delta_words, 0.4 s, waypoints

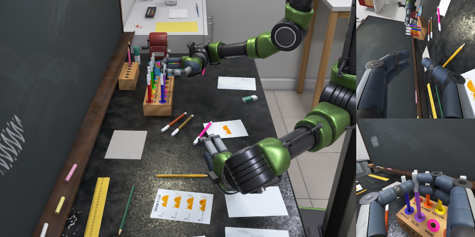R -58 587 1230, -83 -9 -56, -56 0 83, 4, tips 0 -10 129, 12 10 130, -12 11 130. L 62 590 782, -33 15 93, 12 99 -12, 22, tips 0 20 146, 12 -19 147, -12 -18 146. Base. Camera 734, -1 54 84, 100 2 0

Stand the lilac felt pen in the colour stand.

R left 8 down 13 near 6 tipaway 3 tipright 4 close 4t500502499i500498499m500498499 L near 1 tipaway 0 close 1t500499500i500500500m500500500 B500501500
